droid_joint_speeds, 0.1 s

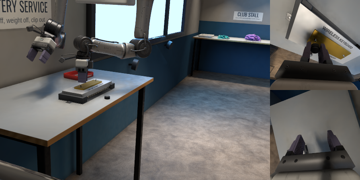R joints -3 10 -26 118 -18 -80 -141, 436 -160 193, 63 -14 -76, -22 -97 0, 70. L joints 3 3 -40 101 4 -101 147, 331 22 91, 0 0 -100, -96 -28 0, 25. Torso joints 609. Base. Camera 1587 646 442, -93 -26 -27, -29 96 5

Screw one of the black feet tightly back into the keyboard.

[0.00, 0.00, 0.00, 0.00, 0.00, 0.00, 0.00, 0.26, 0.02, -0.05, -0.02, -0.15, -0.02, 0.10, 0.00, 0.99, 0.000, 0.000, 0.000, 0.00]
